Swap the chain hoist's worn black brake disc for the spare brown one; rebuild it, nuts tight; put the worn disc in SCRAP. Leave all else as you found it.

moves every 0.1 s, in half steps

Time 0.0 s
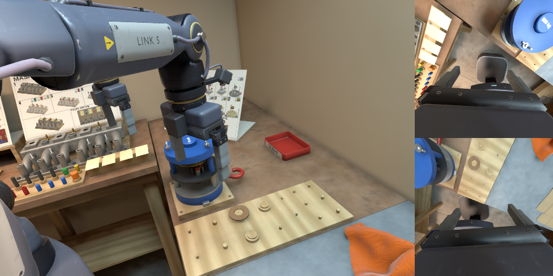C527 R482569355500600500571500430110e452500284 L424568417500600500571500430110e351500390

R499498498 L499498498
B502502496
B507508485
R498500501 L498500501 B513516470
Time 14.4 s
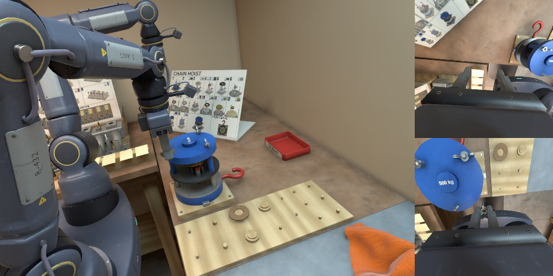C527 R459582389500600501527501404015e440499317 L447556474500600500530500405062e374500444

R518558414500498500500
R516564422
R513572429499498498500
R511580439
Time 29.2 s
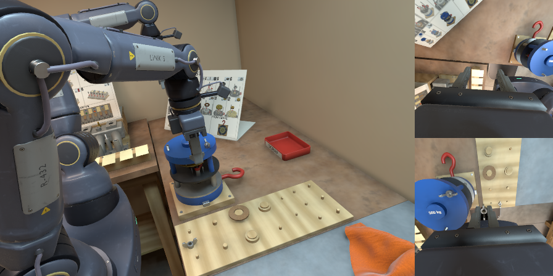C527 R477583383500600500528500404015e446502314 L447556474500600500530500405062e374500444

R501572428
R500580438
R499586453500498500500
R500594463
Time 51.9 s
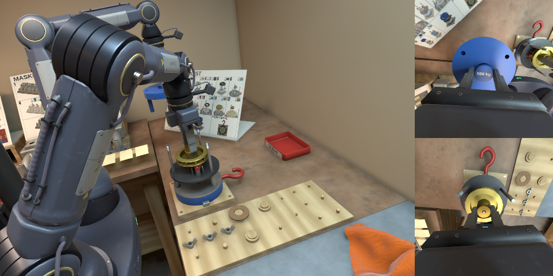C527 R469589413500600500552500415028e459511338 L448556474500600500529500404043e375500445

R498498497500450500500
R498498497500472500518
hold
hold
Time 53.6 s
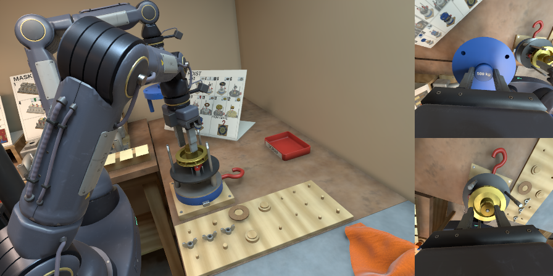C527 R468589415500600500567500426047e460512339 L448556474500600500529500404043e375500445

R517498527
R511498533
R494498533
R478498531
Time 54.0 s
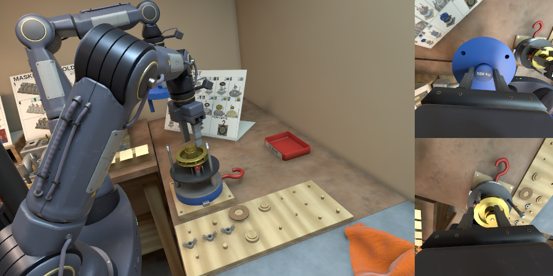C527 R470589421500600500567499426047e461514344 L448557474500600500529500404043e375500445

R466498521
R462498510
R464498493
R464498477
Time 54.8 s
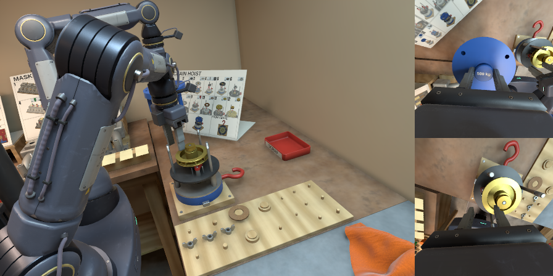C527 R458589417500600501567501426046e458511342 L447556474500600500529500404043e375500445

R518500462
R527500471
R533498486
R538498502
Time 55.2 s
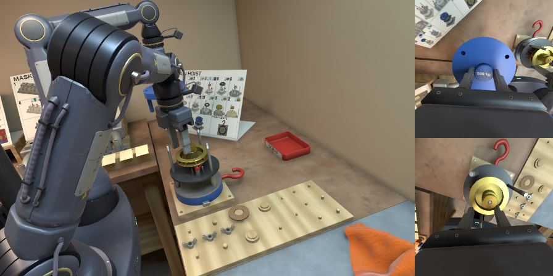C527 R464589412499600499567500425047e459510337 L448556474500600500529500404043e375500445

R535498517
R527498524502498499500
R519498526
R512498530
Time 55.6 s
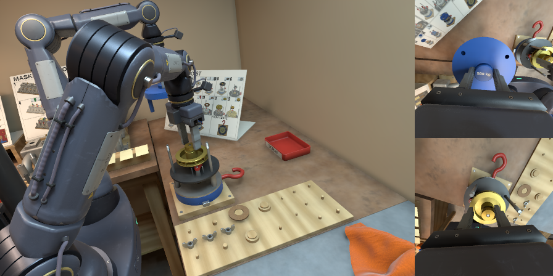C527 R470589417500600499567500426047e461513341 L448556474500600500529500404043e375500445

R498498533
R481498531
R467498523
R463498512
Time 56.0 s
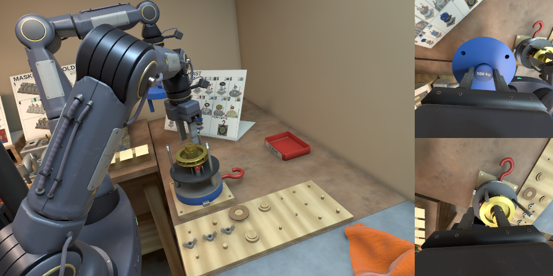C527 R467588424501600500567500426046e461514346 L448556475500600500529500404043e375500445

R465498495
R463498479
R469498469
R475498468
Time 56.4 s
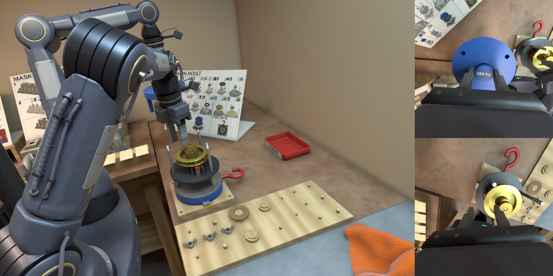C527 R460588421500600501568501426046e458512344 L448556474500600500529500404043e375500445

R487498464
R499498462
R515498462
R526498469e511500478
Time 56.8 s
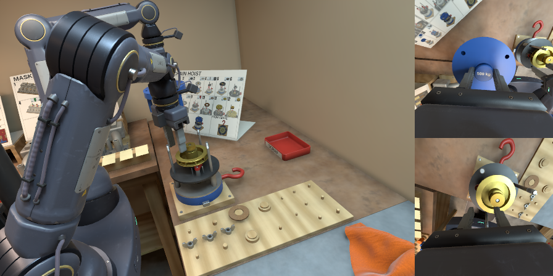C527 R460588414499600500567501426046e457510338 L448556474500600500529500404043e375500445

R531498482
R537498497
R537498513
R530498524
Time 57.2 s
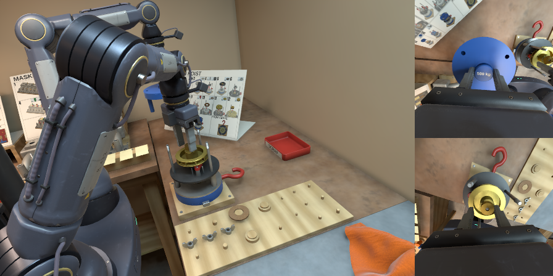C527 R468588415500600500567500426046e460511338 L448557474500600500529500404043e375500445

R521498525
R513498527
R499498531
R483498530
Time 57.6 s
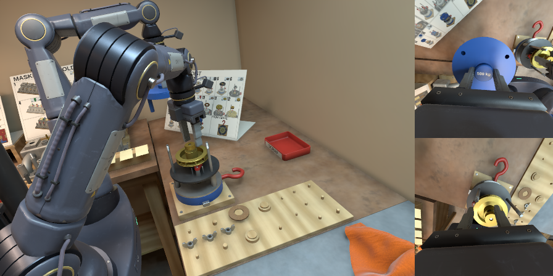C527 R470588421500600500567500426047e461514344 L448556474500600500529500404043e375500445

R470498524
R464498513
R462498498
R462498482
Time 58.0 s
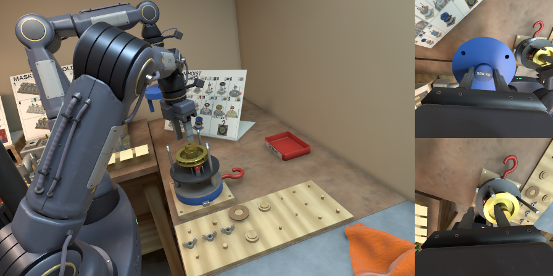C527 R463588424500600501568500426046e460514347 L448556475500600500529500404043e375500445

R467498470
R472498467
R485498465
R497498463
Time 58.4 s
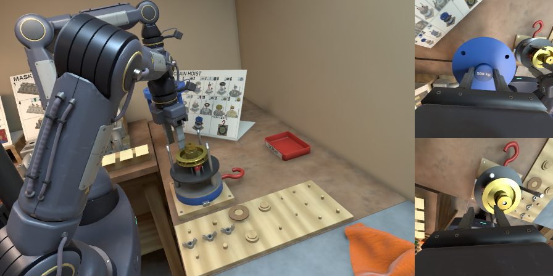C527 R458588418500600500567501426046e457511342 L447556474500600500529500404043e375500445

R512498464
R523498471
R529498482
R536498494
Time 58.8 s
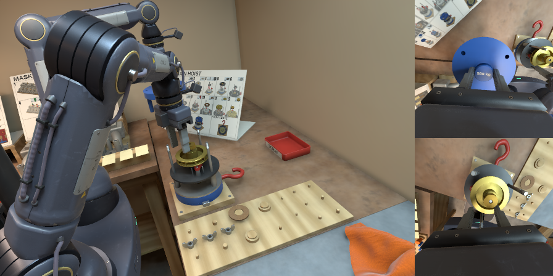C527 R463588412500600500567500426047e458510337 L448556474500600500529500404043e375500445

R538498502e518512499
R531498501
R519498496
hold
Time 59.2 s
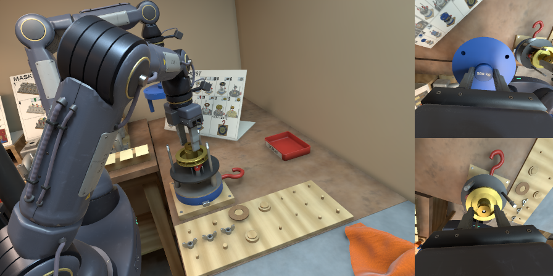C527 R469588413500600500567500426046e461511337 L448556474500600500529500404043e375500445

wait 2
R498500497500500500460
R498500497500500500460
R499498498500500500460
hold
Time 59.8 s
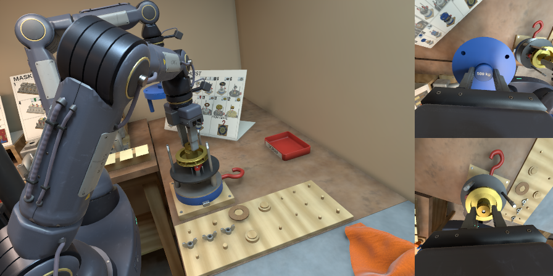C527 R469588413500600500567500426029e461511337 L448556474500600500529500404043e375500445

R498498497500500500465
hold
R499498498502498499500
R499498498502484499500
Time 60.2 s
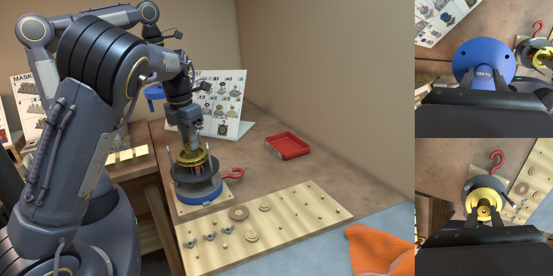C527 R469588413500600500569500428028e461511337 L448556474500600500529500404043e375500445

R498492497500466500500
R500476496500444500500
R505460493500432500500
R520446475500448500500
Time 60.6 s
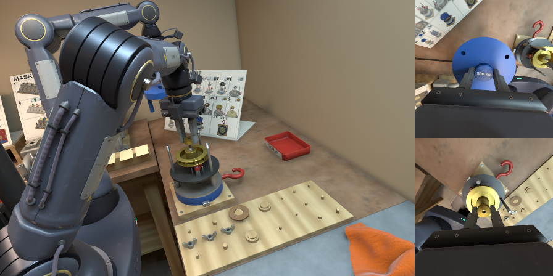C527 R470582412500600500592500462028e462512335 L448556474500600500529500404043e375500445

R542442456500470500500
R558468440500476500500
R569500431500474500500
R566528430500472500500e520514450
